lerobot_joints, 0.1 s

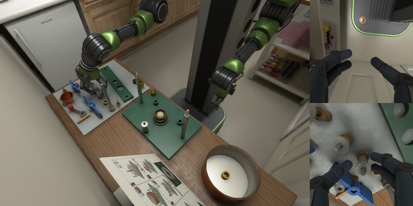R joints -10 10 87 -30 -69 -130, 579 -183 854, 0 0 -100, -81 58 0, 32, tips 0 -25 145, 12 24 147, -12 24 146. L joints 0 -33 103 0 -110 0, 151 221 728, 0 0 -100, -100 0 0, 34, tips 0 26 146, 12 -25 147, -12 -25 147. Torso joints 695. Base. Camera 725 387 1429, -39 -46 -80, -72 70 -4
{"right_j1.pos": -10.2, "right_j2.pos": 10.0, "right_j3.pos": 86.8, "right_j4.pos": -29.5, "right_j5.pos": -69.0, "right_j6.pos": -130.2, "right_grip.pos": 26, "right_thumb_x.pos": 0.0, "right_thumb_y.pos": -25.1, "right_thumb_z.pos": 145.2, "right_index_x.pos": 11.5, "right_index_y.pos": 24.4, "right_index_z.pos": 146.5, "right_middle_x.pos": -11.5, "right_middle_y.pos": 24.3, "right_middle_z.pos": 146.4, "left_j1.pos": 0.3, "left_j2.pos": -32.5, "left_j3.pos": 103.2, "left_j4.pos": 0.1, "left_j5.pos": -110.5, "left_j6.pos": -0.2, "left_grip.pos": 27, "left_thumb_x.pos": 0.0, "left_thumb_y.pos": 25.8, "left_thumb_z.pos": 145.5, "left_index_x.pos": 11.5, "left_index_y.pos": -25.1, "left_index_z.pos": 146.5, "left_middle_x.pos": -11.5, "left_middle_y.pos": -25.1, "left_middle_z.pos": 146.5, "t1.pos": 695.2, "forward.pos": 0.0, "left.pos": 0.0, "turn_left.pos": 0.0}

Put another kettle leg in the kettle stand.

{"right_j1.pos": -10.2, "right_j2.pos": 10.0, "right_j3.pos": 86.9, "right_j4.pos": -29.6, "right_j5.pos": -68.9, "right_j6.pos": -130.2, "right_grip.pos": 26, "right_thumb_x.pos": 0.0, "right_thumb_y.pos": -25.3, "right_thumb_z.pos": 145.3, "right_index_x.pos": 11.5, "right_index_y.pos": 24.5, "right_index_z.pos": 146.5, "right_middle_x.pos": -11.5, "right_middle_y.pos": 25.2, "right_middle_z.pos": 146.2, "left_j1.pos": 0.3, "left_j2.pos": -32.5, "left_j3.pos": 103.2, "left_j4.pos": 0.0, "left_j5.pos": -110.5, "left_j6.pos": -0.2, "left_grip.pos": 27, "left_thumb_x.pos": 0.0, "left_thumb_y.pos": 26.1, "left_thumb_z.pos": 145.6, "left_index_x.pos": 11.5, "left_index_y.pos": -24.9, "left_index_z.pos": 147.0, "left_middle_x.pos": -11.5, "left_middle_y.pos": -24.9, "left_middle_z.pos": 147.0, "t1.pos": 695.2, "forward.pos": 0.0, "left.pos": 0.0, "turn_left.pos": 0.0}
